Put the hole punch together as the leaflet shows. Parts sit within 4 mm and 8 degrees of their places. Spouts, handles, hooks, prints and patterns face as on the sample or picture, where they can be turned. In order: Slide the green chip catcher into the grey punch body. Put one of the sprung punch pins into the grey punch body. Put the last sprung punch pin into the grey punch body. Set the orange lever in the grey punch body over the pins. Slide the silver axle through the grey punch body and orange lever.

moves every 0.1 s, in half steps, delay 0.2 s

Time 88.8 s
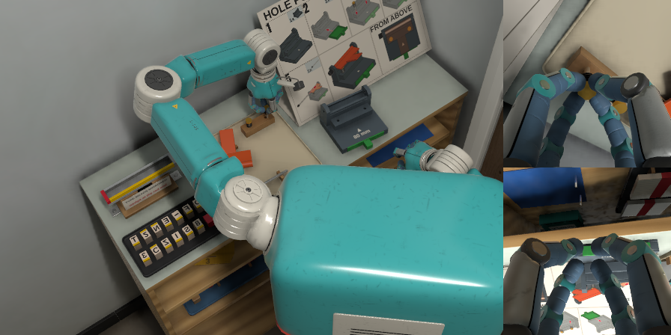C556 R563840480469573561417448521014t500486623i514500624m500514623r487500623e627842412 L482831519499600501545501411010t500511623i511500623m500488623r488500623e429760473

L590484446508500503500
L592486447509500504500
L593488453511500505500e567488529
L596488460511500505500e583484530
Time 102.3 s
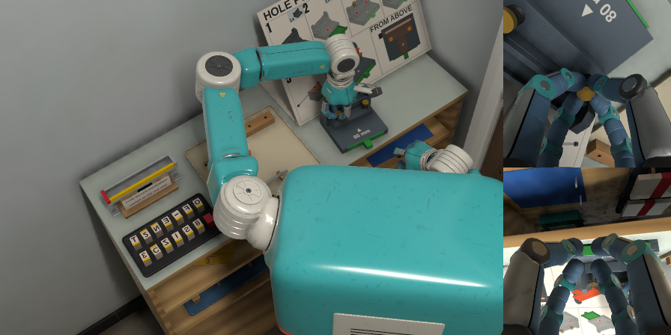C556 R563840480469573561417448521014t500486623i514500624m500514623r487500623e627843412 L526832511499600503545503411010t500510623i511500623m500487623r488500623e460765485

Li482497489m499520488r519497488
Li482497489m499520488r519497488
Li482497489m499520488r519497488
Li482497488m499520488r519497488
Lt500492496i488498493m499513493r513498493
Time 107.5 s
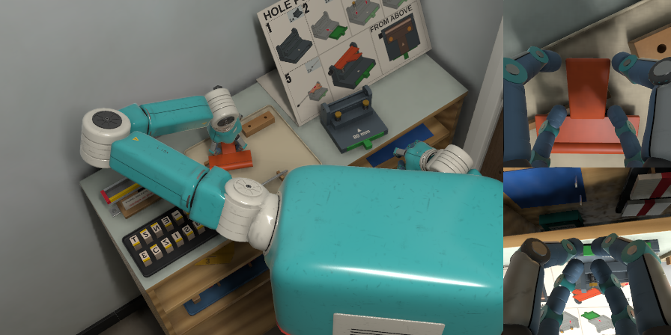C556 R563840480469573561417448521014t500486623i514500624m500514623r487500623e627843412 L454841503495595530561479577057t500535624i536500623m500464624r464500623e405760447

Lt500499499m500501499r505500500
Li501500499r505500500
Lt500502500i502500500m500499500r505500500
Lr505500500
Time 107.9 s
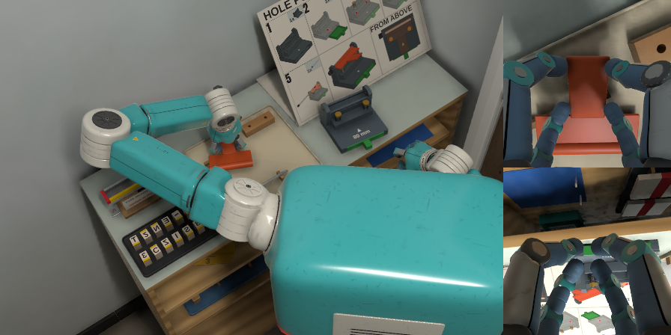C556 R563840480469573561417448521014t500486623i514500624m500514623r487500623e627843412 L454841503495595530561479577046t500529623i530500623m500469624r469500623e405760447

Li499500500r501500500
Lt500491497i485500496m500514496r513500495
Lt500482493i473500489m500526489r525500488
Lt500477489i468500483m500534483r533500481
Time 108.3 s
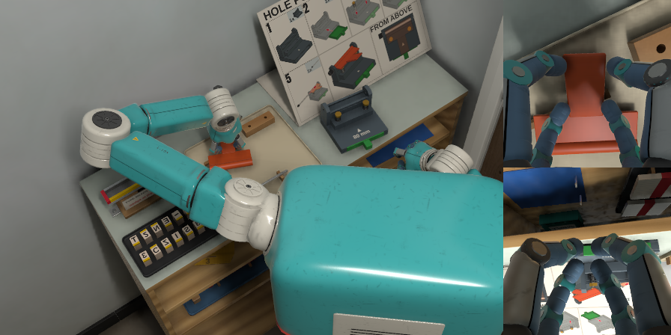C556 R563840480469573561417448521014t500486623i514500624m500514623r487500623e627843412 L454841503495595530561479577050t500531623i532500623m500468623r472500624e405760447

Lt500485492i478500487
Lt500494497i492500496
Lt500502502i503500504m500531485r529500484
Lt500508505i512500508m500522492r520500491
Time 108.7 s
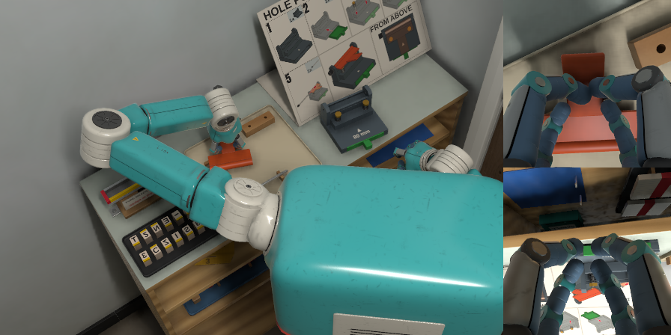C556 R563840480469573561417448521014t500486623i514500624m500514623r487500623e627843412 L454841503495595530561479577028t500510614i502500610m500469623r473500623e405760447

Lt500513506i519500509m500511496r510500496
Lt500504502i507500504m500522492r521500491
Lt500492495i489500493m500533483r532500482
Lt500487493i483500489m500534482r533500481
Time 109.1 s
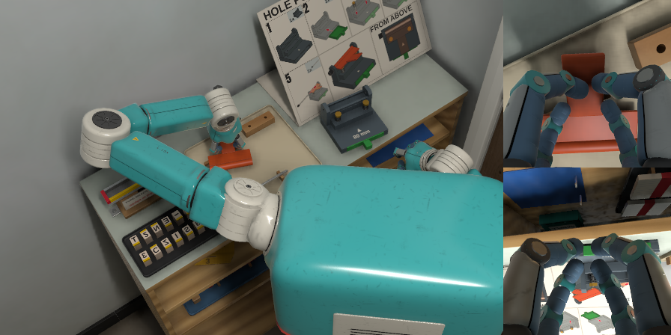C556 R563840480469573561417448521014t500486623i514500624m500514623r487500623e627843412 L454841503495595530561479577035t500517619i511500617m500469623r473500623e405760447

Lt500492495i487500491
Lt500498499i497500498
Lt500502501i503500503m500531485r529500484
Lt500508505i511500507m500522492r520500491
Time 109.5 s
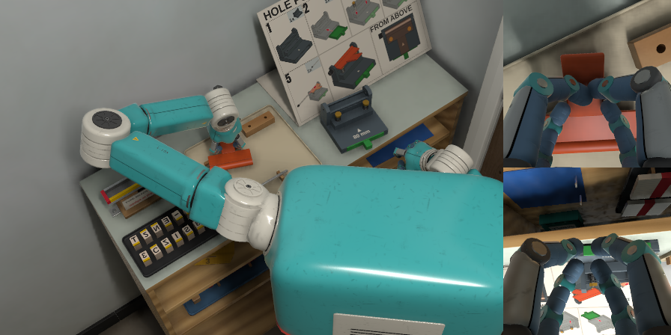C556 R563840480469573561417448521014t500486623i514500624m500514623r487500623e627843412 L454841503495595530561479577028t500510615i502500611m500468623r473500623e405760447

Lt500513506i518500509m500511496r510500496
Lt500505502i506500503m500522491r521500490
Lt500492495i489500493m500533483r532500482
Lt500487493i484500489m500534482r532500481
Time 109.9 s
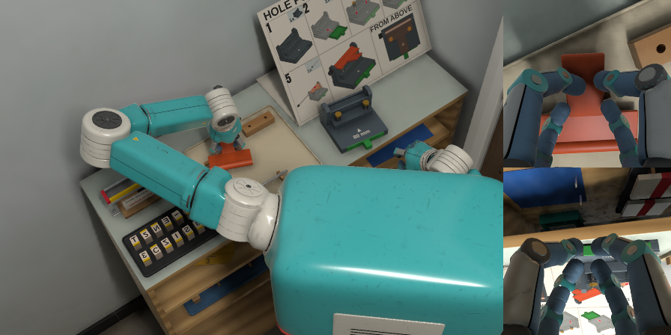C556 R563840480469573561417448521014t500486623i514500624m500514623r487500623e627843412 L454841503495595530561479577038t500519620i514500618m500468623r473500623e405760447

Lt500491496i488500493m500534483
Lt500498500i497500499
Lt500502502i503500503m500531486r529500485
Lt500508504i510500506m500522492r520500491
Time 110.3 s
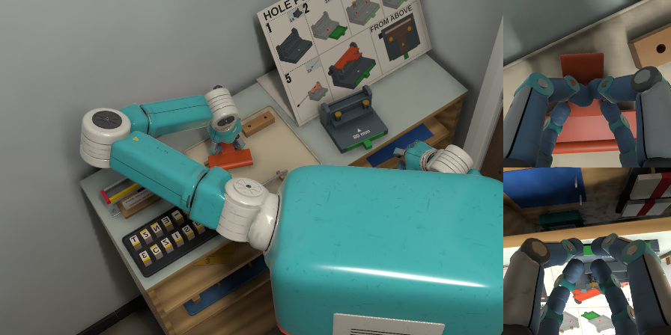C556 R563840480469573561417448521014t500486623i514500624m500514623r487500623e627843412 L454841503495595530561479577029t500510615i503500612m500468623r473500623e405760447

Lt500513505i518500508m500512496r510500496
Lt500504502i507500503m500522492r520500491
Lt500492495i490500493m500533483r531500482
Lt500488494i484500490m500534483r532500482
Li488500493
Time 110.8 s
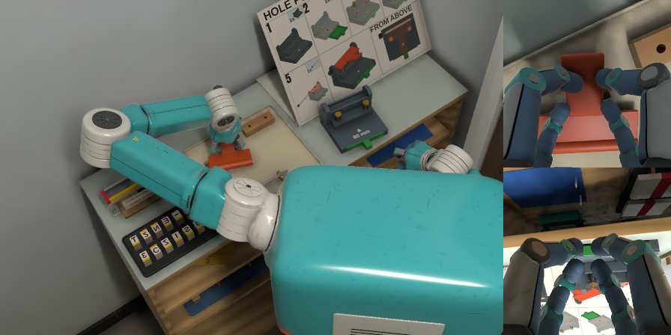C556 R563840480469573561417448521014t500486623i514500624m500514623r487500623e627843412 L454841503495595530561479577038t500520620i515500618m500468623r473500623e405760447

Lt500498499i497500499
Lt500502502i503500503m500531486r529500485
Lt500508504i510500506m500522492r520500491
Lt500513506i518500509m500512497r510500497
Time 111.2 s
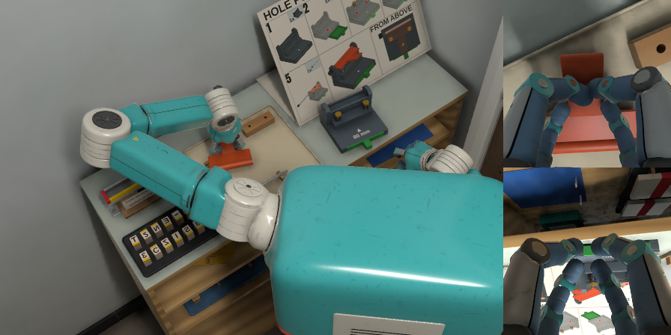C556 R563840480469573561417448521014t500486623i514500624m500514623r487500623e627843412 L454841503495595530561479577029t500510615i503500612m500468623r473500623e405760447

Lt500504502i506500503m500522492r520500491
Lt500492495i490500493m500533483r531500482
Lt500487493i484500489m500534483r532500481
Lt500491495i488500492
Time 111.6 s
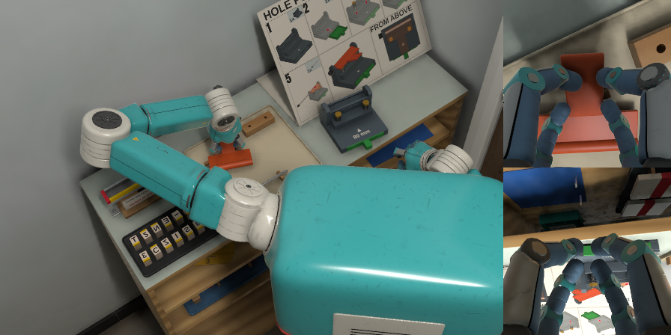C556 R563840480469573561417448521014t500486623i514500624m500514623r487500623e627843412 L454841503495595530561479577037t500519620i514500618m500468623r473500623e405760447

Lt500498499i497500499
Lt500502501i503500503m500531485r529500484
Lt500508504i510500507m500522492r520500491
Lt500513506i518500509m500512497r510500496
Lt500505502i506500503m500522491r520500491
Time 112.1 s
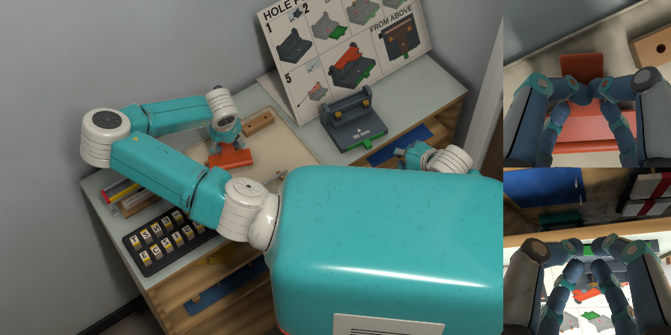C556 R563840480469573561417448521014t500486623i514500624m500514623r487500623e627843412 L454841503495595530561479577029t500510615i503500612m500468623r473500623e405760447

Lt500492496i490500493m500533484r531500483
Lt500487493i483500489m500534482r532500481
Lt500491495i488500492
Lt500498499i497500499m500534483r532500482
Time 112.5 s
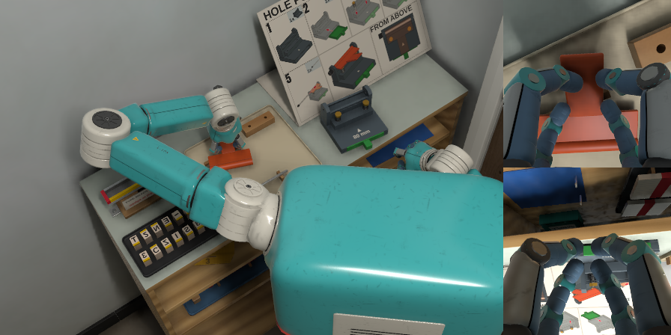C556 R563840480469573561417448521014t500486623i514500624m500514623r487500623e627843412 L454841503495595530561479577032t500514617i508500615m500468623r473500623e405760447

Lt500502502i503500503m500531486r529500485
Lt500508504i511500506m500522491r520500491
Lt500513506i517500508m500513496r511500496
Lt500512505i517500507m500511497r509500497
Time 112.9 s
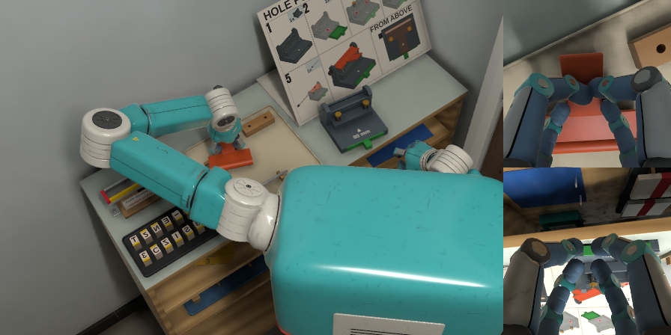C556 R563840480469573561417448521014t500486623i514500624m500514623r487500623e627843412 L454841503495595530561479577030t500511616i504500613m500468623r473500623e405760447

Lt500514504i518500506m500503499r500500499
Lt500515502i520500504m500496500r491500500
Lt500514502i517500503m500493500r489500500
Lt500509501i512500501m500492500r489500500
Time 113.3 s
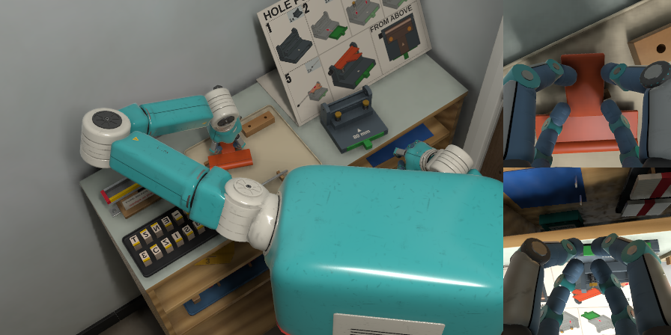C556 R563840480469573561417448521014t500486623i514500624m500514623r487500623e627843412 L454841503495595530561479577045t500527622i524500621m500468623r472500623e405760447

Lm500495500r494500500
Lm500498500
hold
hold
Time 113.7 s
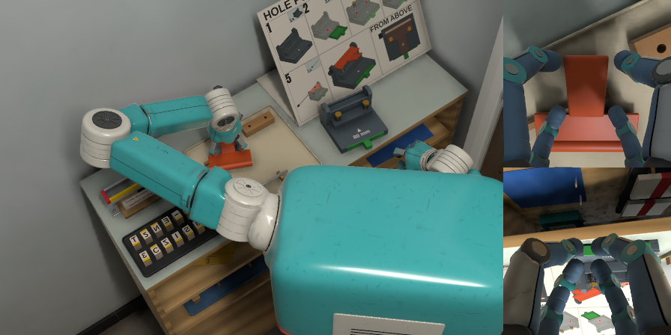C556 R563840480469573561417448521014t500486623i514500624m500514623r487500623e627843412 L454841503495595530561479577064t500538623i538500623m500462623r462500623e405760447

L500484500
L500468500
L498452499
L498444499
L500448500
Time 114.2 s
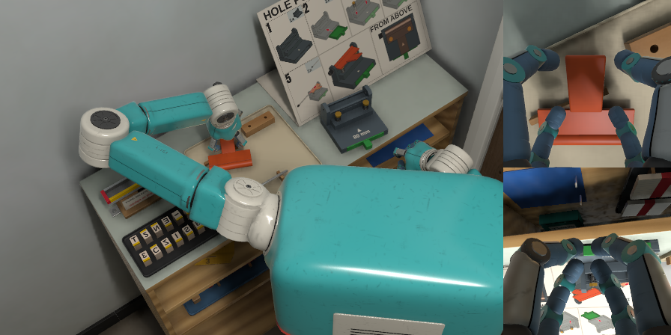C556 R563840480469573561417448521014t500486623i514500624m500514623r487500623e627843412 L454837503495595530561479577064t500538623i538500623m500462623r461500623e405758447

L500460500
L501478498
hold
hold
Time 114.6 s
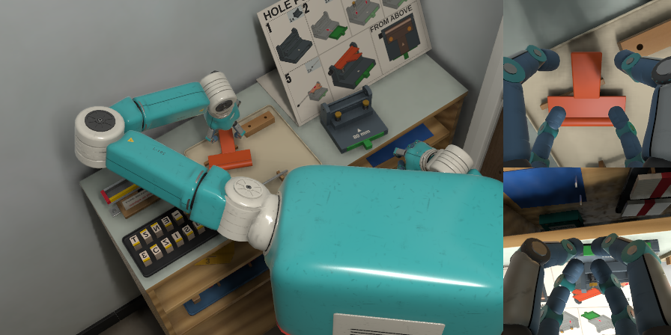C556 R563840480469573561417448521014t500486623i514500624m500514623r487500623e627843412 L454827503495595530561479577064t500538623i538500623m500462623r461500623e404754444

hold
L497510501
L497526501e505506510
L497544501500498500500
L499552502
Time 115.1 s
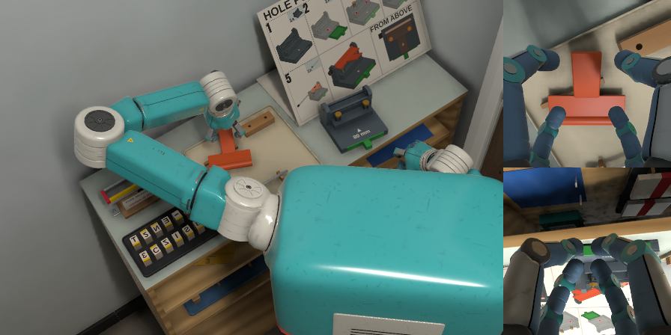C556 R563840480469573561417448521014t500486623i514500624m500514623r487500623e627843412 L454829503495595530561479577064t500538623i538500623m500462623r461500623e404755444

L498548499
L500534500
L501516498
hold
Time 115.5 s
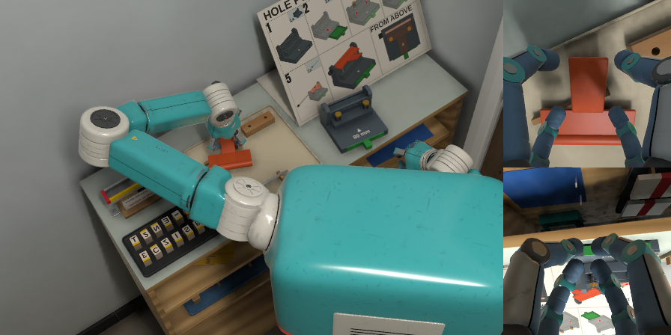C556 R563840480469573561417448521014t500486623i514500624m500514623r487500623e627842411 L454839503495595530560479577064t500538623i538500623m500462623r461500623e405759447

hold
Lt500495500i496500500m500504500r504500500
Li495500500m500505500r505500500
Lt500495500
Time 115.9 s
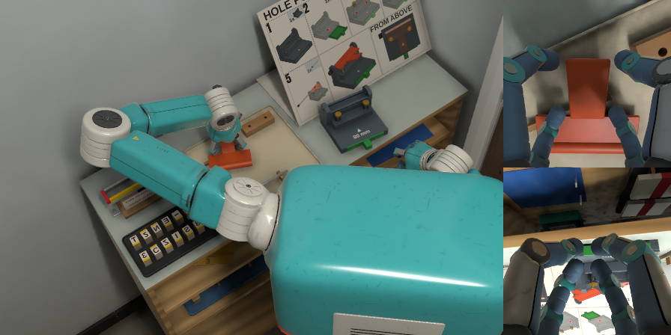C556 R563840480469573561417448521014t500486623i514500624m500514623r487500623e627842411 L454841503495595530560479577062t500538623i538500623m500462623r462500623e405759447

Lt500494500i495500500m500505500r505500500
Lt500494500i495500500m500505500r505500500
L498498499t500494500i495500500m500505500r505500500
Lt500500499i495500500m500505500r505500500
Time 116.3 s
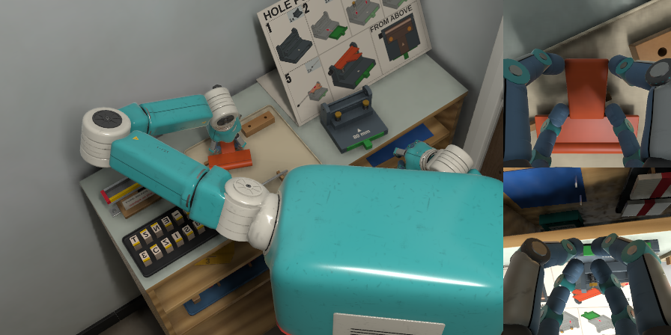C556 R563840480469573561417448521014t500486623i514500624m500514623r487500623e627842411 L454841503495595530560479577051t500532623i533500623m500467623r467500623e405759447

Lt500502500i495500500m500505500r505500500
Lt500503500i495500500m500499500r501500500
Li495500500r500500499
Li495500500
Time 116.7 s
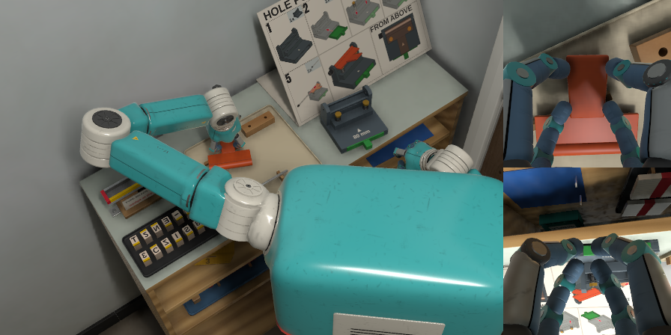C556 R563840480469573561417448521014t500486623i514500624m500514623r487500623e627842411 L454841503495595530560479577046t500530623i527500623m500470623r470500624e405759447

Li495500500
Li495500500
Li495500500r499500500
Li495500500
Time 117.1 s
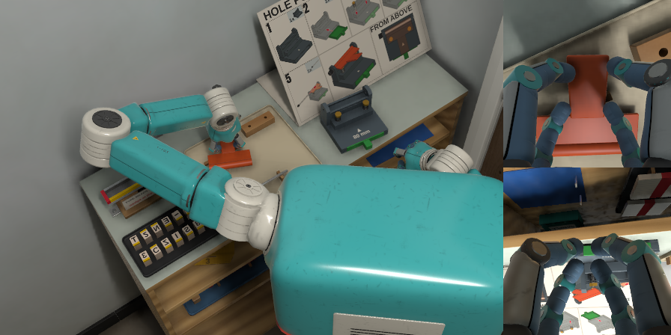C556 R563840480469573561417448521014t500486623i514500624m500514623r487500623e627842411 L454841503495595530560479577049t500531623i522500623m500469623r470500623e405759447

Li495500500
Li495500500
Li495500500
Li495500500
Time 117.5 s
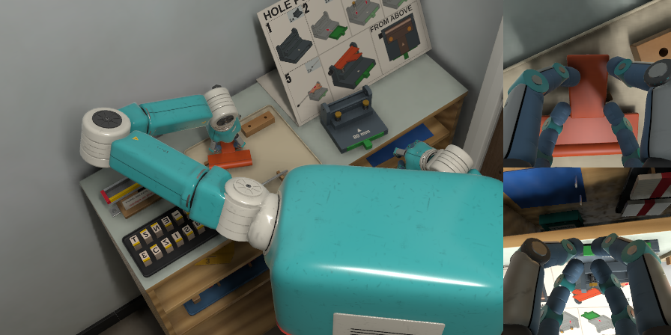C556 R563840480469573561417448521014t500486623i514500624m500514623r487500623e627842411 L454841503495595530560479577049t500531623i516500623m500469623r469500623e405759447

Li494500500
Li494500500
Li494500500
Li494500499
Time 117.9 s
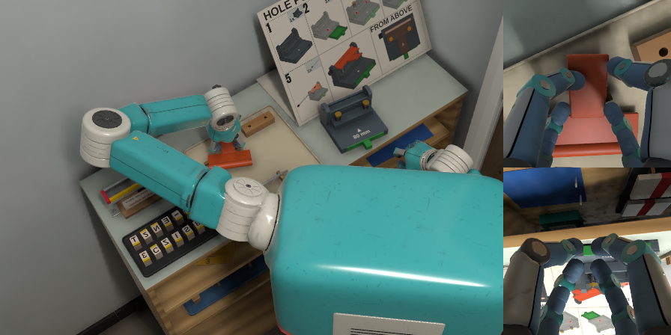C556 R563840480469573561417448521014t500486623i514500624m500514623r487500623e627842411 L454841503495595530560479577049t500531623i511500624m500469623r469500623e405759447

Lt500499500i497500499m500501500
Lt500490497i487500492m500514496r513500496
Lt500481492i477500482m500527488r526500489
Lt500477489i473500476m500533482r533500483
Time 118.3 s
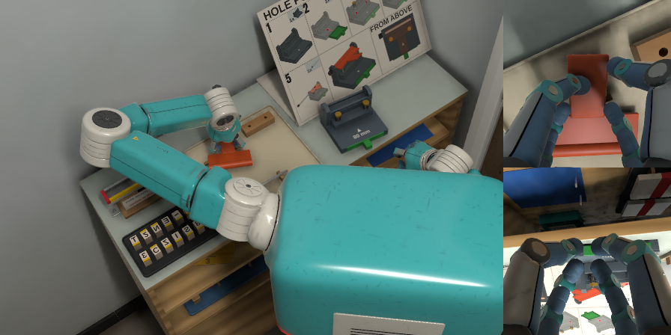C556 R563840480469573561417448521014t500486623i514500624m500514623r487500623e627842411 L454841503495595530560479577045t500528623i504500622m500471623r470500623e405759447

Lt500484492i482500483m500533482
Lt500494497i494500495
Lt500501501i503500505
Lt500502502
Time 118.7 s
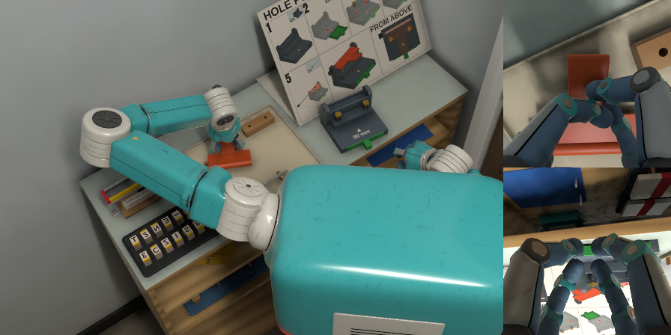C556 R563840480469573561417448521014t500486623i514500624m500514623r487500623e627842411 L454841503495595530560479577023t500507613i480500602m500471623r470500623e405759447

hold
Li500500499
Li499500498
hold
Li499500500
Li500500501
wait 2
Li500500499
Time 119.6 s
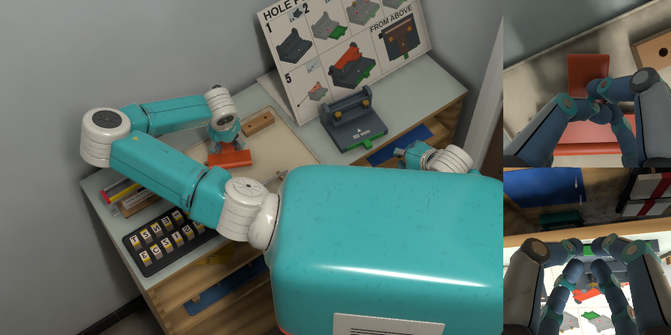C556 R563840480469573561417448521014t500486623i514500624m500514623r487500623e627842411 L454841503495595530560479577025t500509615i482500605m500471623r470500623e405759447

hold
hold
Li500500501
hold
hold
Li500500499
hold
hold
Li500500501
hold
hold
Li500500499
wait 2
Li501500501m500532483r532500484
Lt500507503i515500510m500523490r523500490
Lt500520507i539500517m500504498r505500498
Lt500527507i548500515m500492500r493500500
Lt500522505i544500509m500490500r491500501
Lm500489501r490500501
Li515500501m500494501r495500501
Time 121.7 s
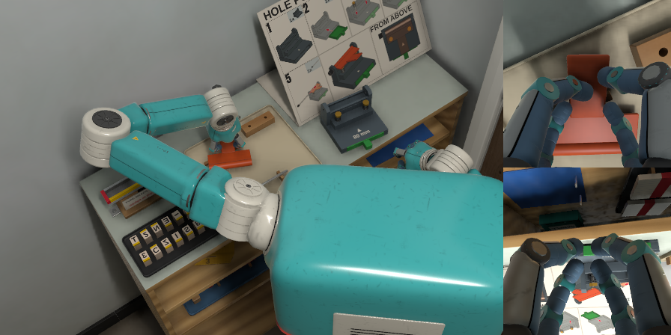C556 R563840480469573561417448521014t500486623i514500624m500514623r487500623e627842411 L454841503495595530560479577042t500526621i511500620m500470622r470500622e405759447

Li506500500m500498500r499500500
hold
Lm500501500
hold
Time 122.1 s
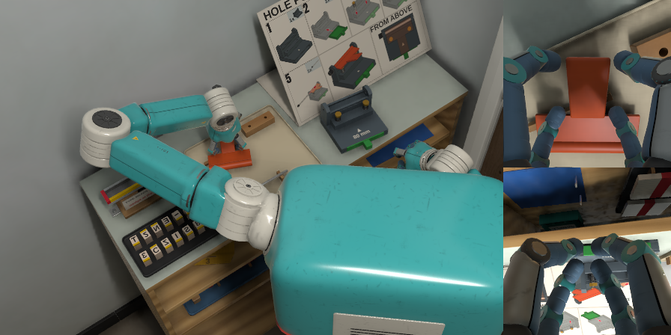C556 R563840480469573561417448521014t500486623i514500624m500514623r487500623e627842411 L454841503495595530560479577064t500538623i538500623m500461623r461500623e405759447

hold
L500484500
L500468500
L500452500
L499442497
L501448498
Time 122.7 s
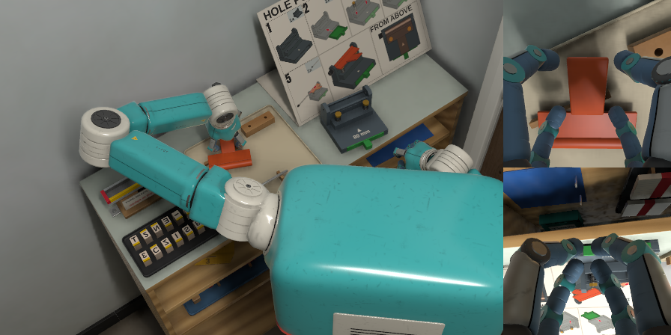C556 R563840480469573561417448521014t500486623i514500624m500514623r487500623e627842411 L454838504495595530560479577063t500538623i538500623m500462623r461500623e405758447

L498460499
L500478500
hold
hold
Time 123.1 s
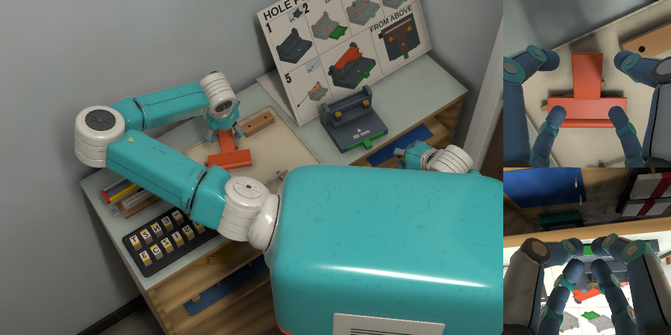C556 R563840480469573561417448521014t500486623i514500624m500514623r487500623e627842411 L454828503495595530560479577063t500538623i538500623m500462623r461500623e404754444

hold
L498512499
L498526499
L500544500
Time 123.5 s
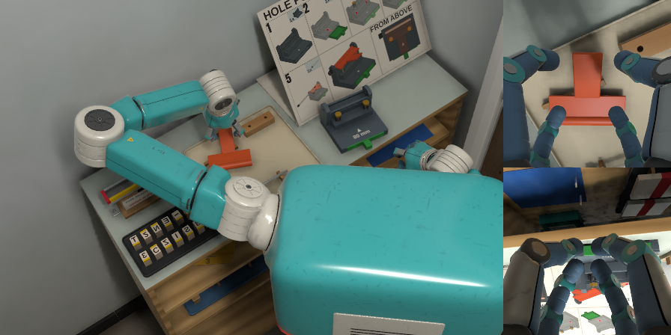C556 R563840480469573561417448521014t500486623i514500624m500514623r487500623e627842411 L454828503495595530560479577063t500538623i538500623m500462623r461500623e404754444

L500552500
L500548500e508516517
L500534500
L500516500
